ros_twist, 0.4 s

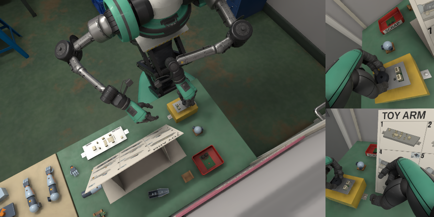R 404 -262 152, 1 65 -76, 100 -1 0, 26, tips 15 18 124, 15 76 125, 6 43 74, -10 40 66, -21 39 59. L 410 -92 94, 1 1 -100, -98 -21 -1, 22, tips 16 -27 124, 24 -64 126, 6 -64 125, -10 -40 63, -21 -39 56. Base. Camera 789 -367 1070, -38 15 -91, 49 87 -6

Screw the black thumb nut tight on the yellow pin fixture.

right_twist: {linear: {x: 0.000, y: 0.000, z: 0.000}, angular: {x: 0.00, y: 0.00, z: 0.00}}
right_gripper: {position: 0.026}
right_thumb: {thumb_x: 0.000, thumb_y: 0.000, thumb_z: 0.000}
right_index: {index_x: 0.000, index_y: 0.000, index_z: 0.000}
right_middle: {middle_x: 0.000, middle_y: 0.000, middle_z: 0.000}
right_ring: {ring_x: 0.000, ring_y: 0.000, ring_z: 0.000}
right_little: {little_x: 0.000, little_y: 0.000, little_z: 0.000}
left_twist: {linear: {x: 0.002, y: -0.002, z: -0.002}, angular: {x: 0.03, y: 0.02, z: -1.78}}
left_gripper: {position: 0.006}
left_thumb: {thumb_x: -0.004, thumb_y: -0.003, thumb_z: 0.000}
left_index: {index_x: 0.000, index_y: 0.002, index_z: -0.001}
left_middle: {middle_x: -0.001, middle_y: 0.003, middle_z: -0.001}
left_ring: {ring_x: 0.000, ring_y: 0.000, ring_z: -0.007}
left_little: {little_x: -0.001, little_y: 0.000, little_z: -0.005}
cmd_vel: {linear: {x: 0.000, y: 0.000}, angular: {z: 0.000}}
